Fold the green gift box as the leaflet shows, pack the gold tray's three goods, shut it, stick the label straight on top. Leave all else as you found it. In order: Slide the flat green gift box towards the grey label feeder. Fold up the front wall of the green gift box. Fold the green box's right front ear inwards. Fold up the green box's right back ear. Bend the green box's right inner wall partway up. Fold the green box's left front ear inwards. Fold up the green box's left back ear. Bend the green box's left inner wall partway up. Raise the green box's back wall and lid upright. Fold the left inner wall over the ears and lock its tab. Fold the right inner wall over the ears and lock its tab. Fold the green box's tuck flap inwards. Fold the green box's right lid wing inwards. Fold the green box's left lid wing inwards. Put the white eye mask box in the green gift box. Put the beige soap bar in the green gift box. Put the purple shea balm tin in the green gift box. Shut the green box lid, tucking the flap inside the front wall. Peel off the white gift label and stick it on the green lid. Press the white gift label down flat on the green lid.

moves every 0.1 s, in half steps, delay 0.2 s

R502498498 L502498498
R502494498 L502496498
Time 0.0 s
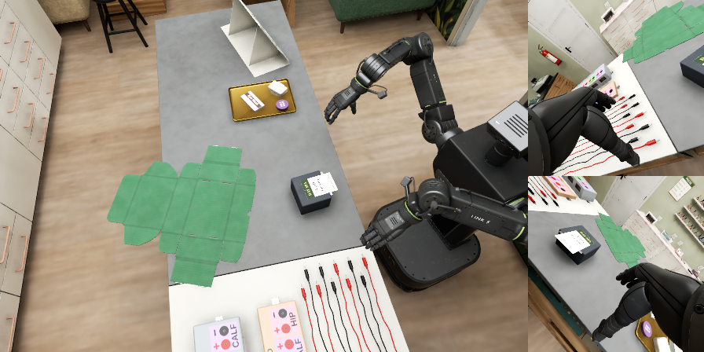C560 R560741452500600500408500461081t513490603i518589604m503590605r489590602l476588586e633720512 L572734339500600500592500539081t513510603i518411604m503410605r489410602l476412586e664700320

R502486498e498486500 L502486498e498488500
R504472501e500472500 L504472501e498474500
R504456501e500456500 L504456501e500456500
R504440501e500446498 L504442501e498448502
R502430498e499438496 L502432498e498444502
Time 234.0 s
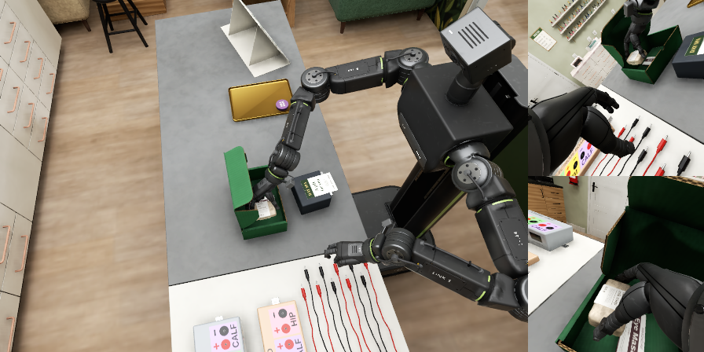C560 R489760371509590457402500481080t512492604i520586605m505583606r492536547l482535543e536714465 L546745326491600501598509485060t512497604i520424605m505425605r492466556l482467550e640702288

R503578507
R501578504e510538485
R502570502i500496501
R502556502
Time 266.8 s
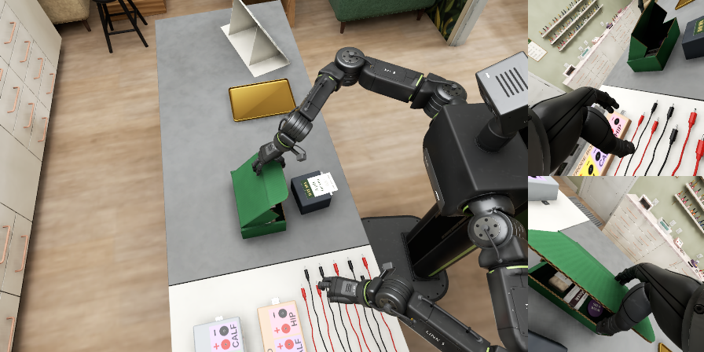C560 R496741399506600502402507480076t512498604i520586605m505587606r492535549l482535544e560695465 L540745302491600503595509469060t512497604i520424605m505425605r492466556l482467550e626702249

hold
Rm500493500
Ri500493501
hold
Rm500494501
hold
Ri499493502
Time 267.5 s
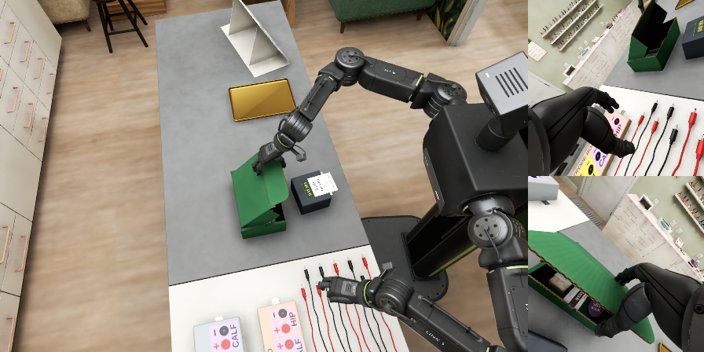C560 R496741399507600502402507480076t512496604i520584605m505586606r492535549l482535544e560695465 L540745302491600503595509469060t512497604i520424605m505425605r492466556l482467550e626702249

Ri499492502m500494501
Ri499493502m500495501
hold
Rt501505501i500494501
hold
Ri500495501m500496500
hold
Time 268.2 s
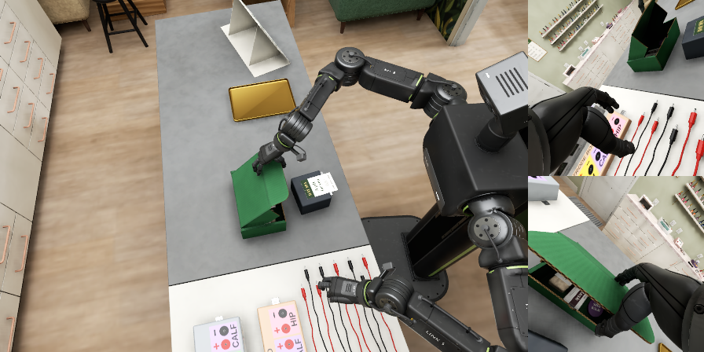C560 R496741399507600502402507480076t512496604i519584606m505586607r492535549l482535544e560695465 L540745302491600503595509469060t512497604i520424605m505425605r492466556l482467550e626702249

Rt501505501
Rt502505501i500495501m500497500
hold
Ri500496501
hold
hold
Rm500497501
hold
Rm500497501
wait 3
Rm500498500
Ri500496501
hold
hold
Rt502504501
hold
Ri500497500
hold
hold
Ri499495502
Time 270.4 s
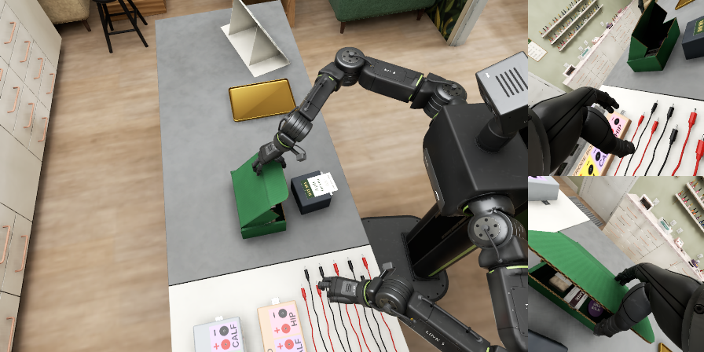C560 R496741399507600502402507480077t514496604i520585605m505587606r492535549l482535544e560695465 L540745302491600503595509469060t512497604i520424605m505425605r492466556l482467550e626702249

Ri499493502
Ri499494502
hold
Ri500495501
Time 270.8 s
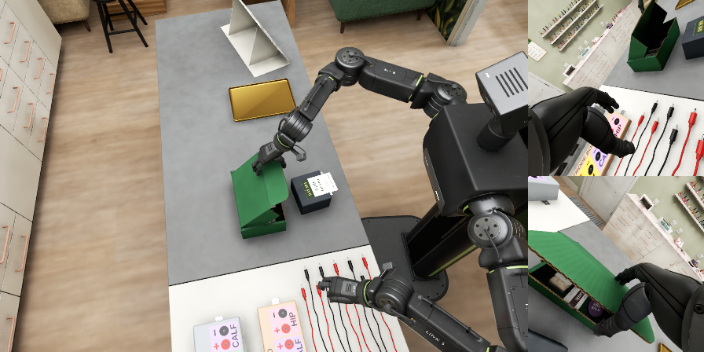C560 R496741399507600502402507480078t514496604i519585605m505587606r492535549l482535544e560695465 L540745302491600503595509469060t512497604i520424605m505425605r492466556l482467550e626702249

hold
Ri500496501
Ri500496501
hold
hold
Rm500498501
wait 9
Rm500497500
Ri500496501
Rt501505501
Rm500498500
hold
hold
Ri500497501
hold
hold
hold
hold
Ri500497500
Ri500498500
hold
hold
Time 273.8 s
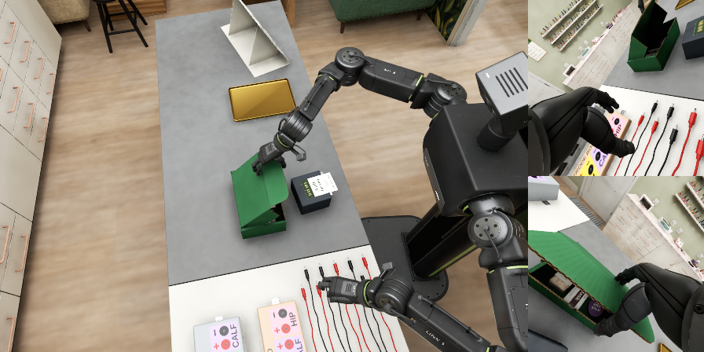C560 R496741399507600502402507480078t514496604i519586605m505587606r492535549l482535544e560695465 L540745302491600503595509469060t512497604i520424605m505425605r492466556l482467550e626702249

Ri500496501m500497501
hold
Ri500495501
hold
Ri500494502
Ri500493502
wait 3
